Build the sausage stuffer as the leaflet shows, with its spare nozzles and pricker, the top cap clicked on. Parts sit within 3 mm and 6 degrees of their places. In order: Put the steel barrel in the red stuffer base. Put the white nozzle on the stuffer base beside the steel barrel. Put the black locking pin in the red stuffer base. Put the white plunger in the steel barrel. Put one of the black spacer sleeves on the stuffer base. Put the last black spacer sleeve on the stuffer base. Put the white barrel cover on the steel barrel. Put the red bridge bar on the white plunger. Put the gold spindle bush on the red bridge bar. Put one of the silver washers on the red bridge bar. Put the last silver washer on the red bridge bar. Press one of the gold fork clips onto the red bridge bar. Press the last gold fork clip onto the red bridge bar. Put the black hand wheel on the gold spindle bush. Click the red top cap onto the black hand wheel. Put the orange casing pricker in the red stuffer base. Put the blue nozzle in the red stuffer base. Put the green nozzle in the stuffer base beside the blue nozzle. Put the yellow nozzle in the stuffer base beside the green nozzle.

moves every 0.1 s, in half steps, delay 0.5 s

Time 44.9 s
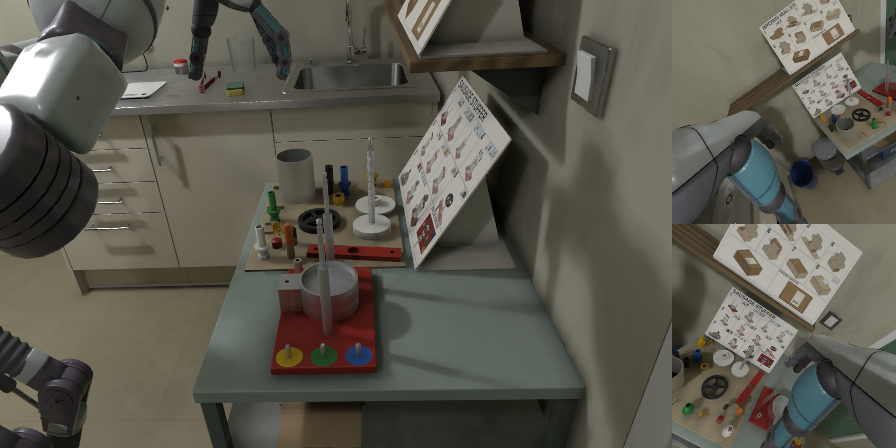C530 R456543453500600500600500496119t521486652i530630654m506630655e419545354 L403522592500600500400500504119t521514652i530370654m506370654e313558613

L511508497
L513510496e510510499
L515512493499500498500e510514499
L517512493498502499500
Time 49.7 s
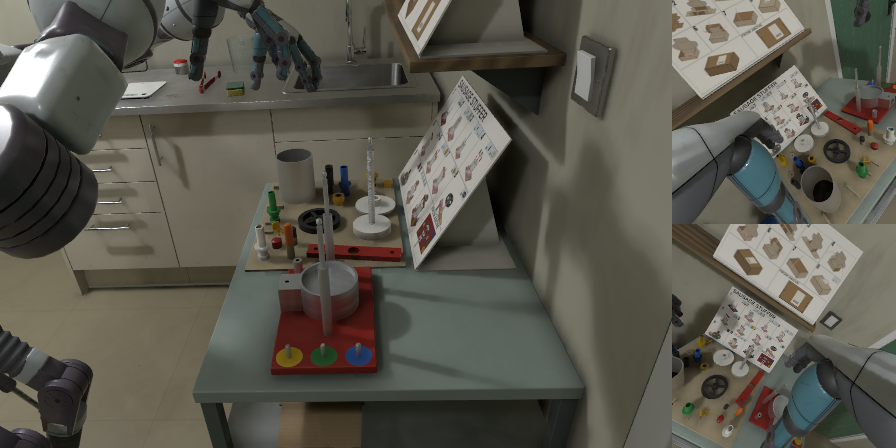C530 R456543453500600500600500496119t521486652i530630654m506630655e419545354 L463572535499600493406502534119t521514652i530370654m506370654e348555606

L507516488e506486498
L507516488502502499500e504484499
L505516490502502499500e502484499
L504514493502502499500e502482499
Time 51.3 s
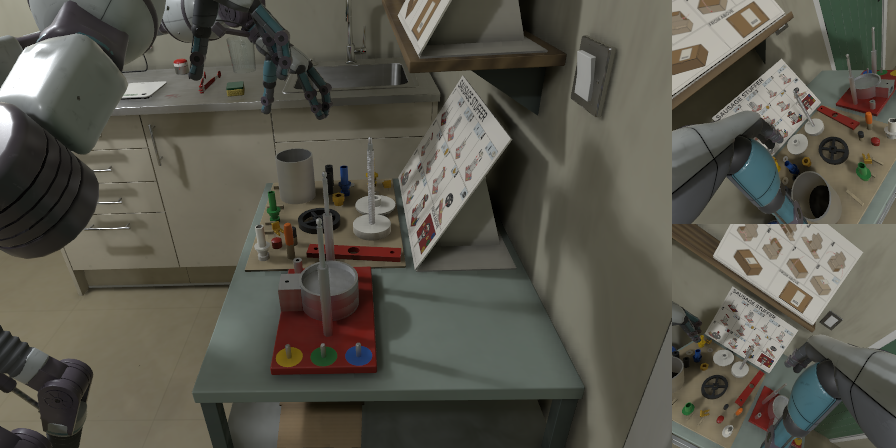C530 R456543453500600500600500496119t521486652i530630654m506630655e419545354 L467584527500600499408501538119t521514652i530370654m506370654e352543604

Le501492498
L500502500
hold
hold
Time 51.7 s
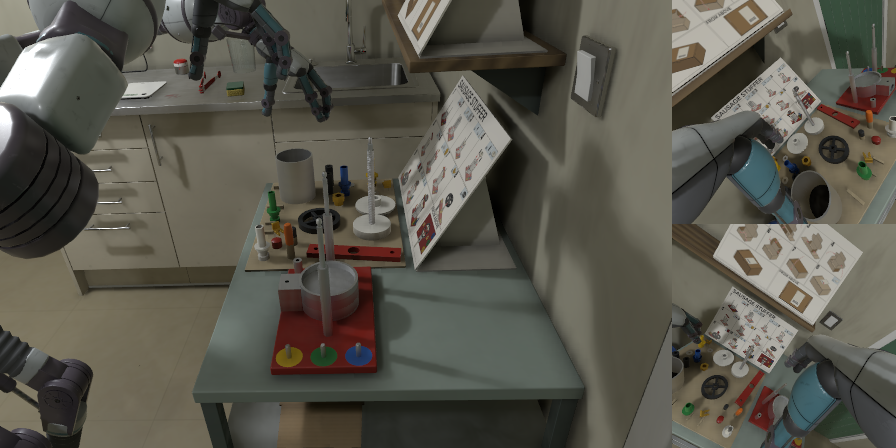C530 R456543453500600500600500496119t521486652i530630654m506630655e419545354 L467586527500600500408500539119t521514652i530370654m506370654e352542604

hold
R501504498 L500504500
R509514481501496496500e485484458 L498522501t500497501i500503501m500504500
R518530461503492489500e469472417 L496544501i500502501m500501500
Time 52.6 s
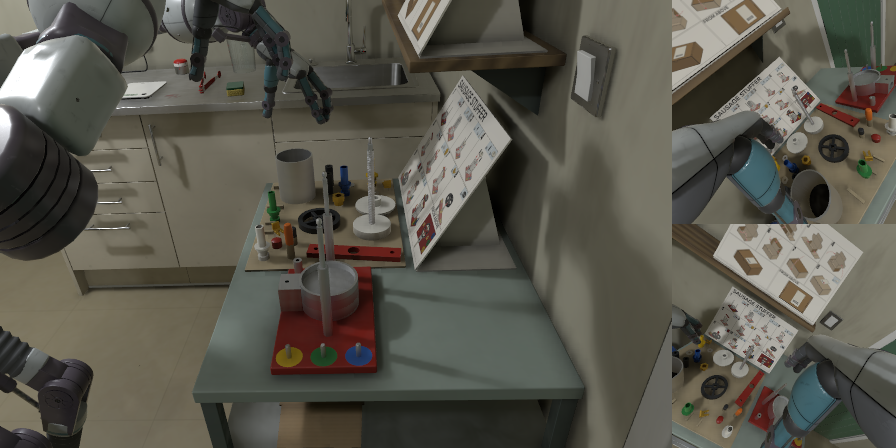C530 R458545451502600500600498498119t521486652i530630654m506630655e416543347 L467589527500600500408500539119t521512652i530372654m506372654e351542604

R535566414508486479500
R533562415510486478500 Li500490497m500498500
R535562414510486478500e410562408
R537564414510486478500e406554415
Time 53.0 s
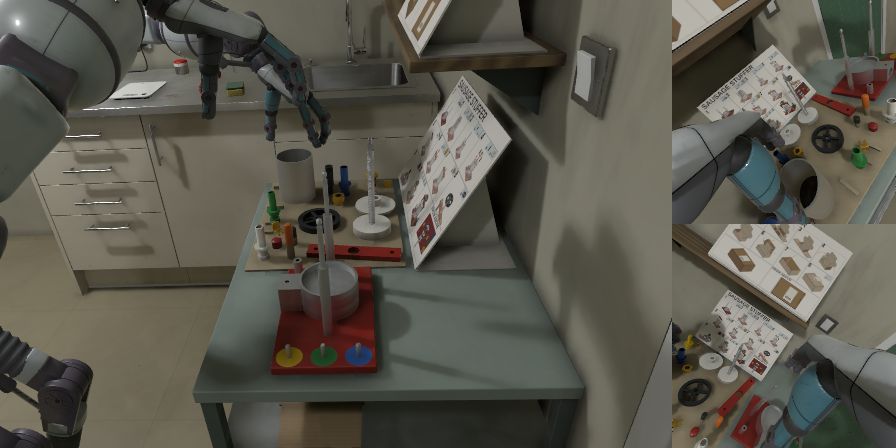C530 R465556436516599505598483507119t521486652i530630654m506630655e405549323 L466603527500600500408500538108t521506654i530380656m506374655e350545605

R535564414511486480500e404548422
R533564415513486480500e402544429
R533566415513486480500e404538439
R531570416513486480500e409534448
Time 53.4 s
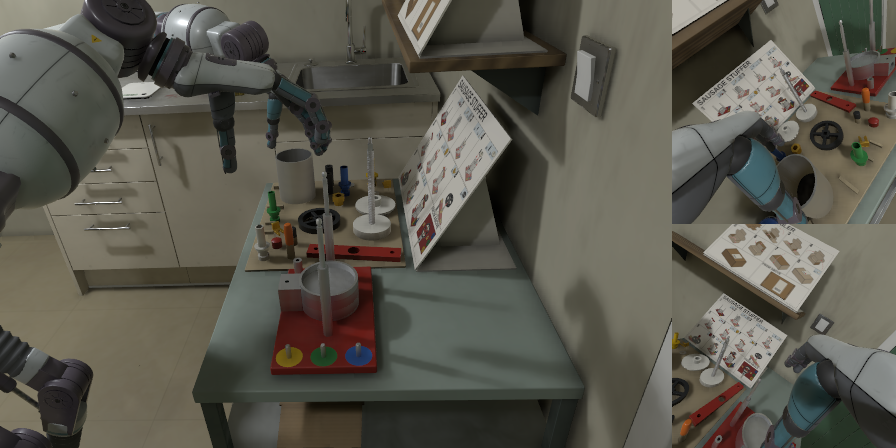C530 R473569419530595513594468515119t521486652i530630654m506630655e389563303 L466605527500600500408500538111t521508654i530377656m506375655e350545605

R529572414513486480500e413528455
R525576415515484479500 L500502500
R523576418515484479500
R521578418515484481500
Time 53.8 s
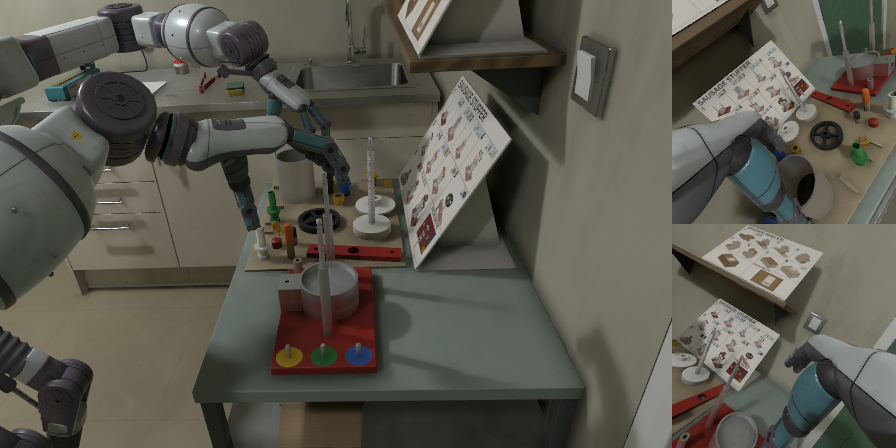C530 R480581402541588523586454521119t521486652i530630654m506630654e369572289 L466605527500600500408500538110t521509653i529380656m506375655e350545605

R519574423516486483500
R515560437514488485500
R510542457511490488500
R506522477
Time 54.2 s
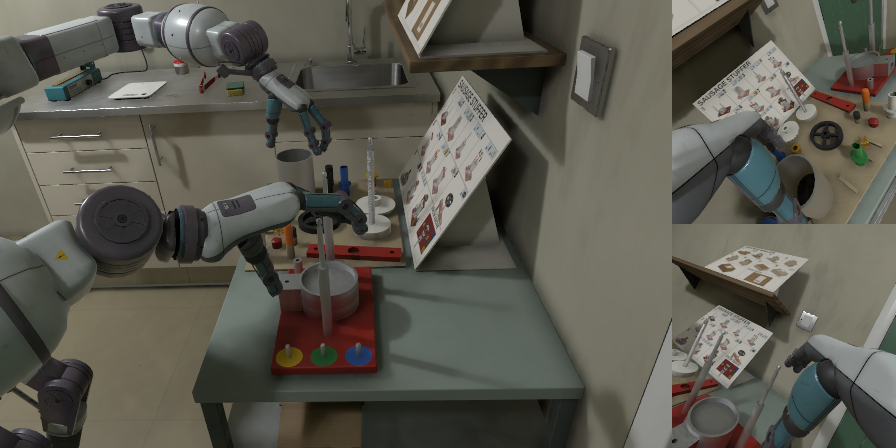C530 R486596385550579535576440526119t521486652i530630654m506630654e353577281 L466605527500600500408500538111t521509653i529380656m506375655e350545605

hold
R500500500500500500500
hold
hold
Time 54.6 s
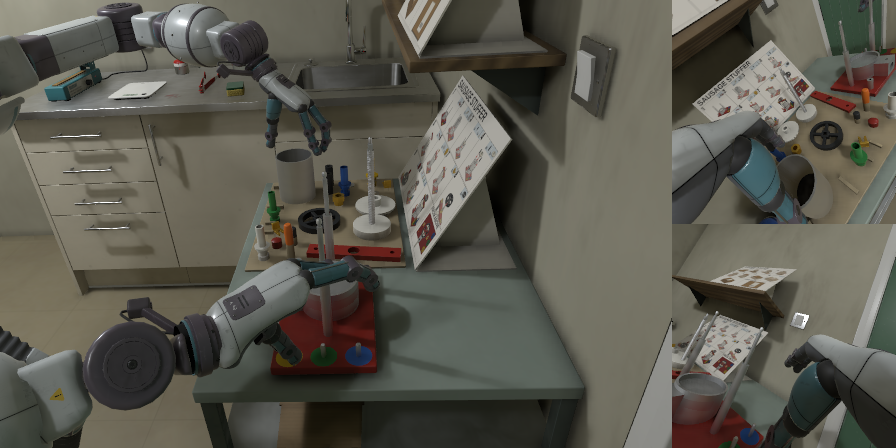C530 R490609371555569547566429526119t521486652i530630654m506630654e347580279 L466605527500600500408500538111t521509653i529380656m506375655e350545605

hold
L492514500t500497500m500503500
L485528500499498498500t500494500i500499498m500506500
L487538500t500491500i500502498m500509500
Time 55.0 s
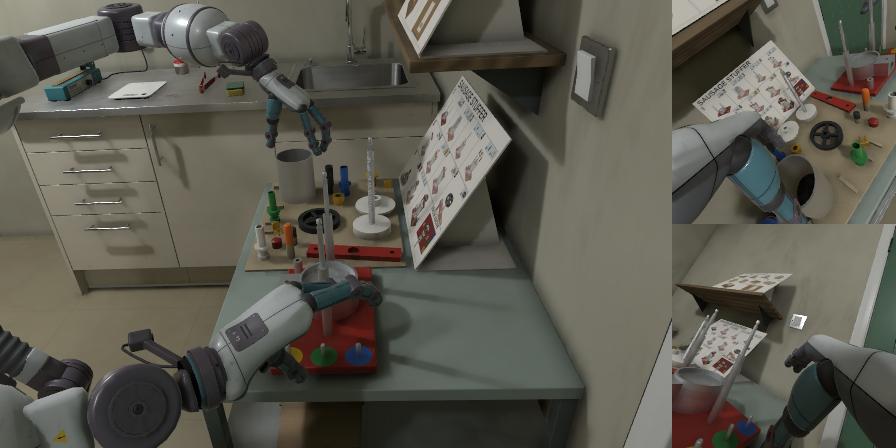C530 R490611370555567549564428527119t521486652i530630654m506630654e347580279 L466605527500600500408500538111t521509653i529380656m506375655e350545605

L494536500t500490500i500505499m500510500
L498536501t500490500i500506499m500511500
L500532500t500490500i500508500m500510500
L500520500t500497500i500510500m500500499
Lt500502500i500504500m500498500
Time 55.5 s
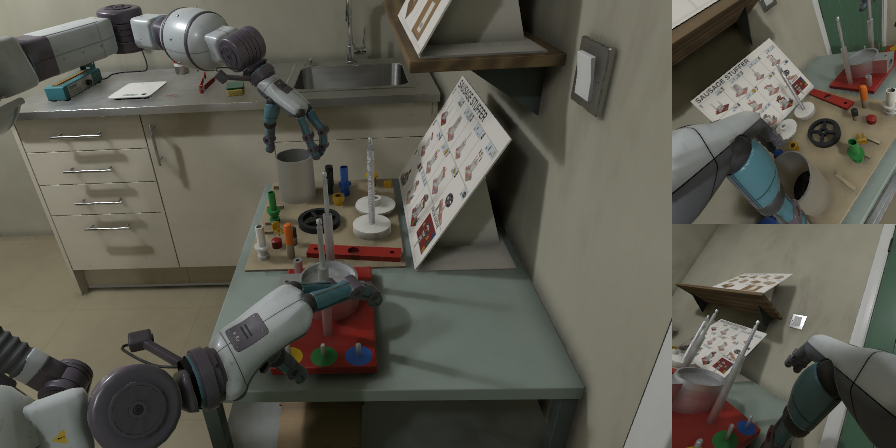C530 R490611370555567549564428526119t521486652i530630654m506630654e347579279 L464610527500600500407500537101t521503654i529381656m506381655e349547605

Lt500494500m500502500
Lt501480500i500510501m500508500
Lt502466497i500519500m500513499
Lt502464496i500521499m500512498
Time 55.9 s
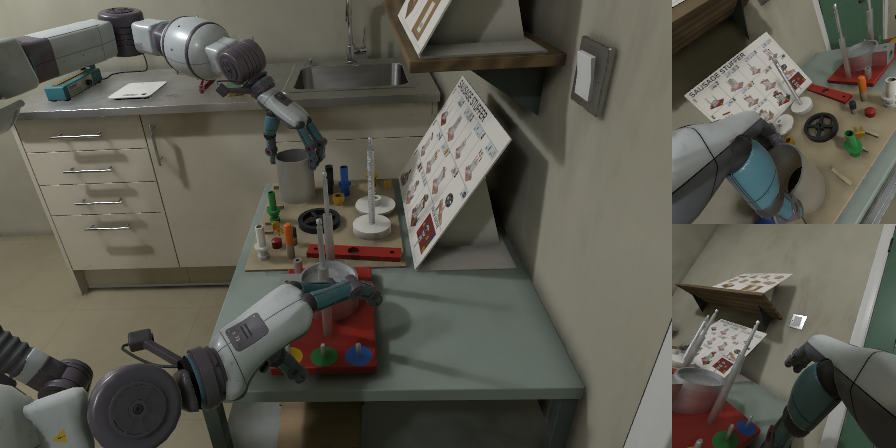C530 R490611370555567549564428526119t521486652i530630654m506630654e347579279 L464615527500600500407500537084t521494653i529389655m506390655e349548605

Lt502464496i500522499m500513498
hold
hold
L498476501
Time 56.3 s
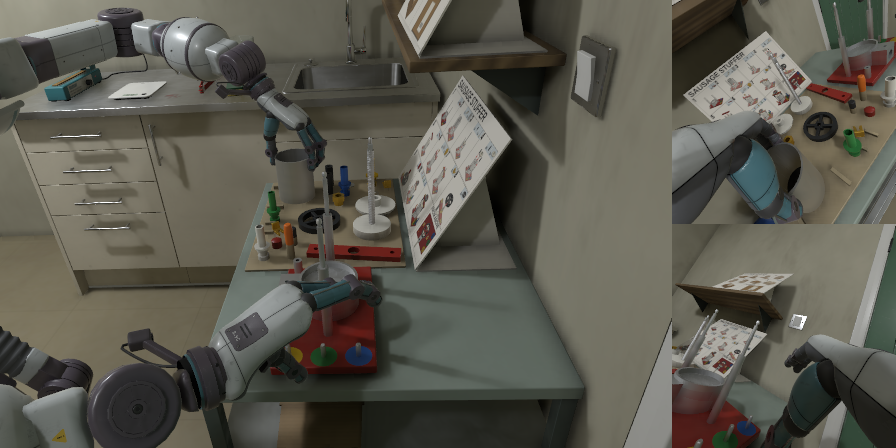C530 R490611370555567549564428527119t521486652i530630654m506630654e347579279 L464616527500600500407501537081t521492654i530390655m506391655e349548605

L493450498
L479416494
L462398484
L446394474
L437404463e475480506
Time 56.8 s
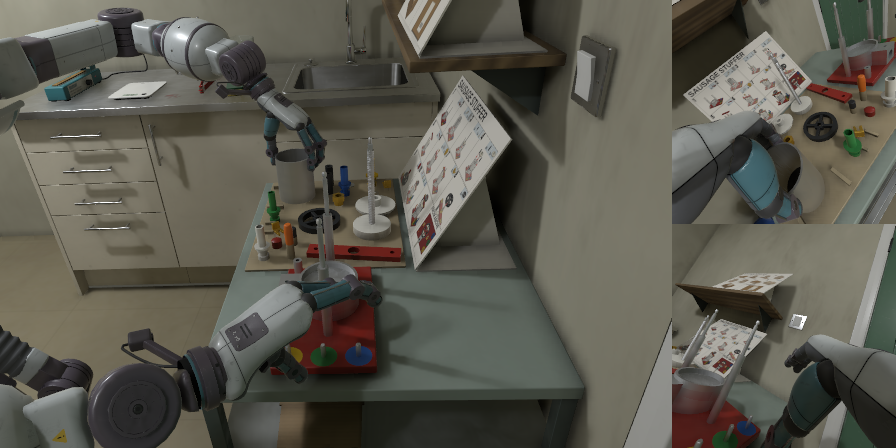C530 R490611370555567549564428526119t521486652i530630654m506630654e347580279 L464615527500600500407500537081t521492654i530390655m505391655e349548605

L434416449e488476502
L439422437
L449434419
L457444406t503466496m501510499
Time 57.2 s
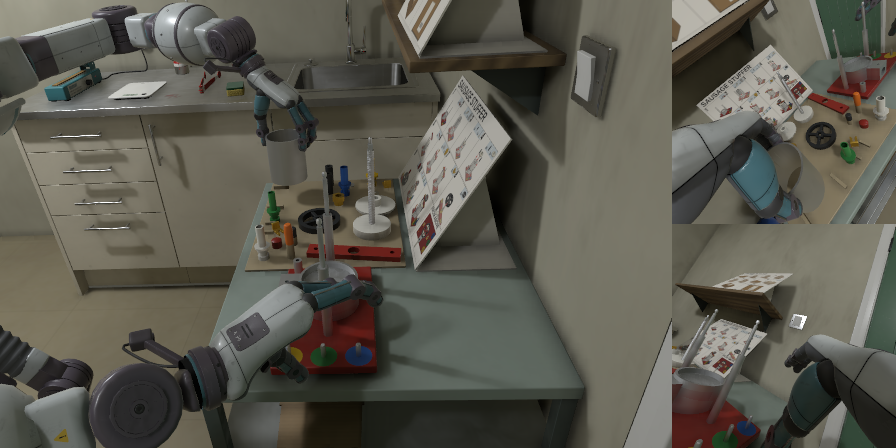C530 R490611370555567549564428526119t521486652i530630654m506630654e347579279 L457597524501600500407501537081t521492654i530390655m505391654e344546607

L470456394e565462472
L481462389t503467496i498521499e578454462
L493468385e590454452
L503472384t502469497i498520499e594452445
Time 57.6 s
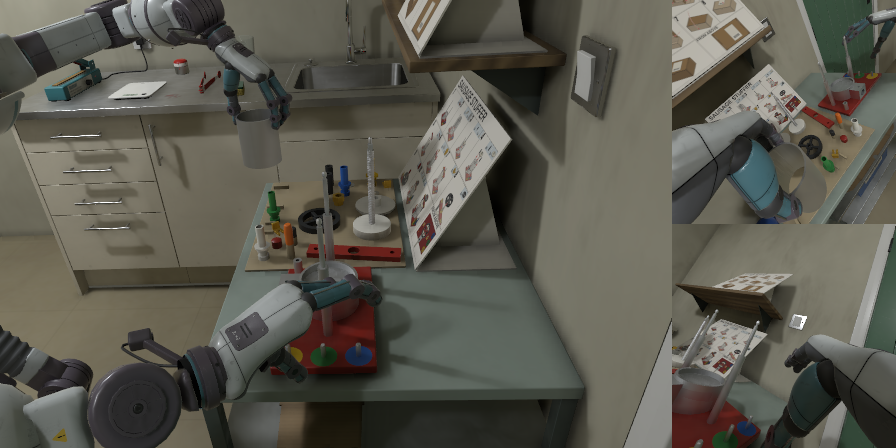C530 R490611370555567549564428527119t521486652i530630654m506630654e347579279 L445582512501600500407501537080t521492654i531390655m505392654e344542607

L511478384t502471497i499519499m501509499e596454438
L516478385t502472497e596456430
L522480387i499518499e594458422
L531480388t501473498e590462417
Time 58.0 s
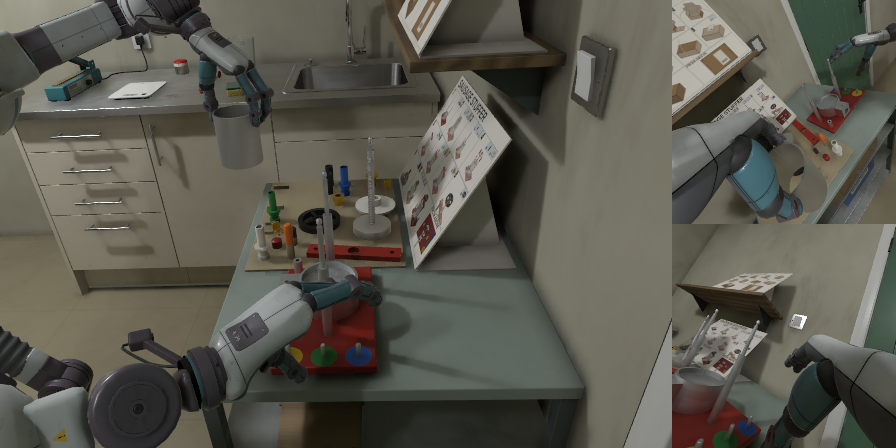C530 R490611370555567549564428526119t521486652i530630654m506630654e347580279 L441574490500600500407500537080t522492654i530390655m505392654e359533599

L538482390t501474498i498517500m502508499e584462412
L543486393t501475498e579470409
L550490395498500499500t501476498i499516500e572474407
L557498399e568484407
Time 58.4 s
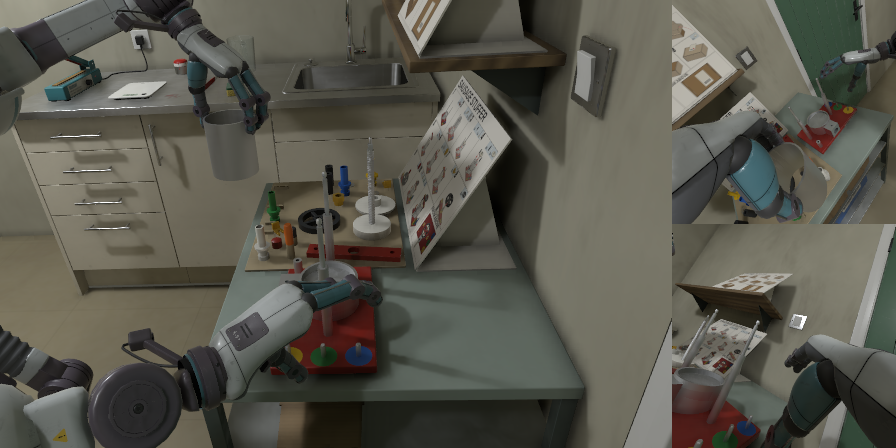C530 R490611370555567549564428527119t521486652i530630654m506630654e347580279 L444570467500600500407500537080t522492654i530390655m505392654e379524585

L566508407t501475498e562494413
L573518416e559506411
L578534426e553518419
L581546436e547526427
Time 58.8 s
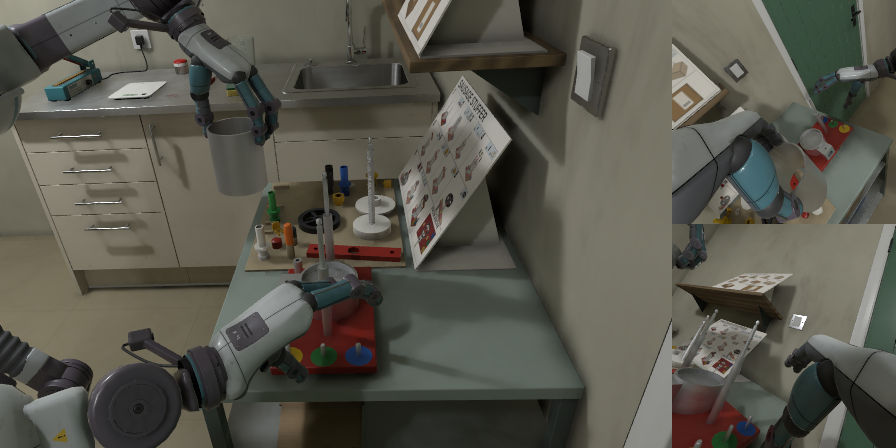C530 R490611370555567549564428527119t521486652i530630654m506630654e347580279 L453568445500600500407499537081t522492654i530389655m505392654e396517566

L581560451e540532438
L578568462
L564582477
L548586486e522550475
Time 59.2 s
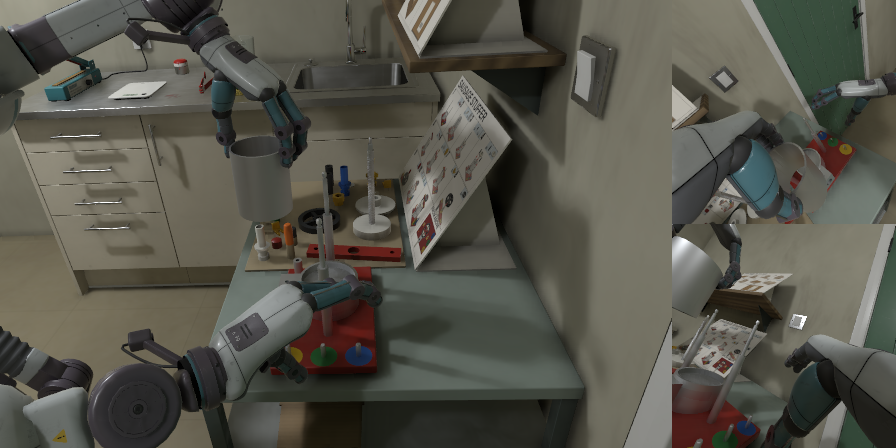C530 R490611370555567549564428526119t521486652i530630654m506630654e347580279 L467572427499600500407499537081t522492653i530389655m506392654e409518547

L525574494e513538488
L509552502e507526496
R498496501 L501526504
hold
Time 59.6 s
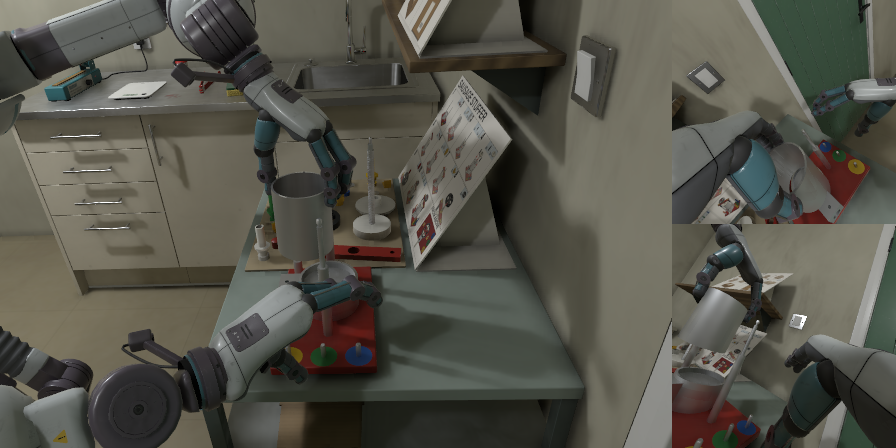C530 R490611370555567549564428526119t521486652i530630654m506630654e347580279 L483586418499600500407499537081t522492653i530389655m506392654e416526535

hold
hold
hold
L505496509
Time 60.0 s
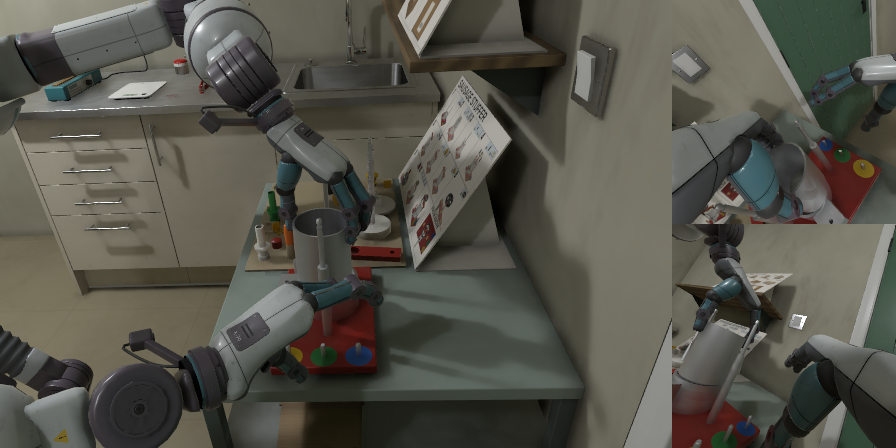C530 R490611370555567549564428526119t521486652i530630654m506630654e347579279 L486598417500600500407500537081t522492653i530390655m506392654e418532534

L507492517499500498500
L507492515
hold
hold
hold
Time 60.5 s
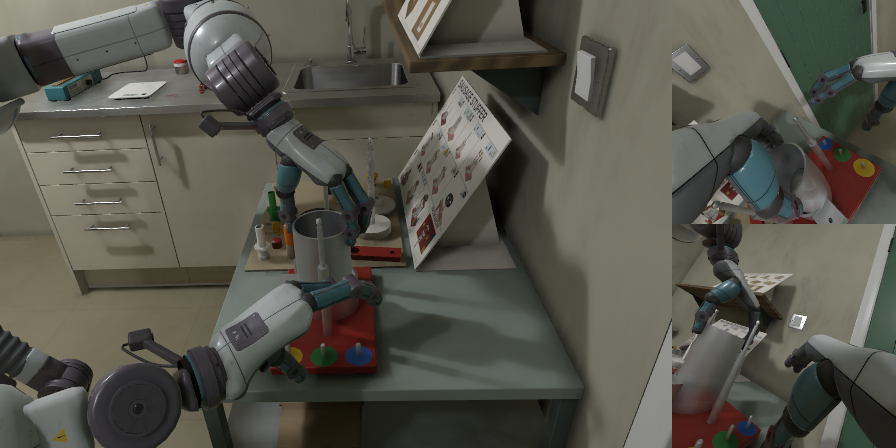C530 R490611370555567549564428526119t521486652i530630654m506630654e347580279 L486598417500600499407501537081t522492653i530390655m506392654e418532534

hold
hold
hold
Li497517499
